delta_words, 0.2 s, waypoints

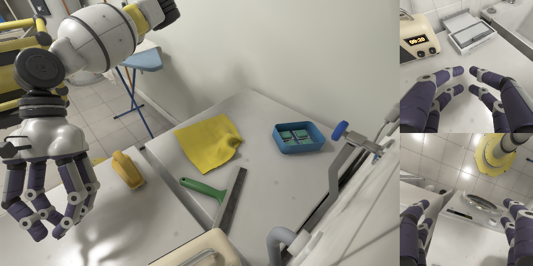R -719 432 274, 0 100 0, 48 0 88, 202, tips 30 -117 235, 29 116 235, -29 116 235, -29 -116 235. L -337 446 185, 6 76 -65, -100 1 -9, 13, tips 29 20 234, 29 -19 234, -29 -20 234, -29 20 234. Camera 1396, -3 69 72, 100 4 0

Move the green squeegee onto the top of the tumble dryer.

R right 0 L right 1 down 37 away 1 tipaway 0 open 1t500501500i500500501m500500500r500500500
